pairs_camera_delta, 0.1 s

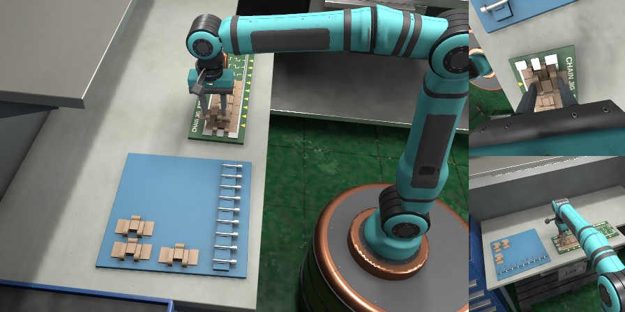R -53 -122 1244, 5 69 72, -99 -3 10, 40. Camera 896, 5 -68 -73

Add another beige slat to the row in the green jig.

position x=+13 y=-53 z=+51 rotation rx=+0.3 ry=+1.2 rz=-1.1 grip=-10
